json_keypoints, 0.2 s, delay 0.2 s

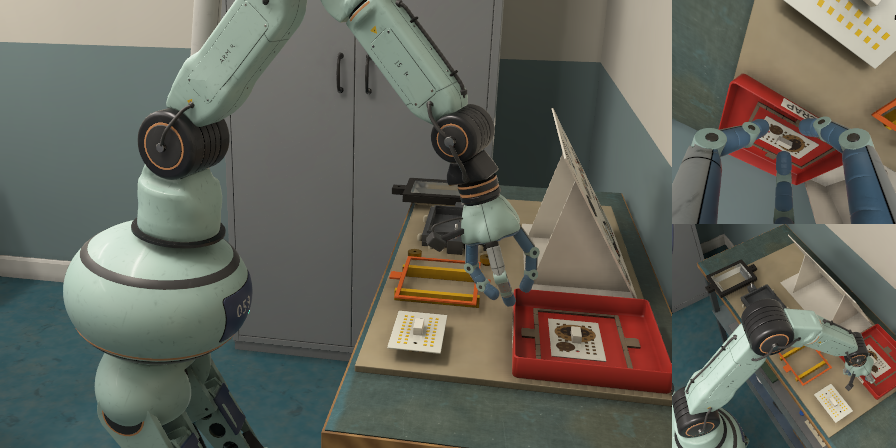R 539 -123 110, 33 -4 -94, 0 100 -4, 38, tips 0 -27 147, 24 13 147, -24 13 146. Base. Camera 509 -1284 617, -19 92 -33, 98 20 1
{"arm": {"points": [499.8, -117.7, 222.7, 539.5, -151.7, 110.9, 539.4, -93.7, 108.3], "thumb": [0.0, -26.9, 146.8], "index": [23.6, 13.4, 146.6], "middle": [-23.6, 13.4, 146.4]}, "base": [0.0, 0.0, 0.000]}

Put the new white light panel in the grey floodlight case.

{"arm": {"points": [434.6, -142.1, 221.7, 447.2, -174.3, 103.2, 447.2, -116.1, 101.7], "thumb": [0.0, -27.6, 146.9], "index": [23.7, 13.2, 146.5], "middle": [-23.6, 13.5, 146.4]}, "base": [0.1, 0.0, 0.000]}
